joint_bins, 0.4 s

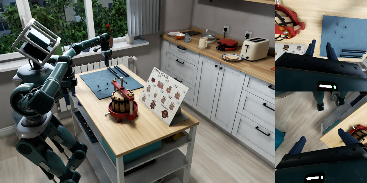R joints 127 48 -82 131 -48 99 -92, 248 -151 360, -1 0 -100, -1 100 0, 110. L joints 112 83 -88 104 -81 113 -134, 366 442 309, 0 1 -100, -38 93 0, 36. Torso joints 379. Base. Camera 631 -1225 1000, -1 87 -49, 100 1 -1

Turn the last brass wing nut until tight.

done
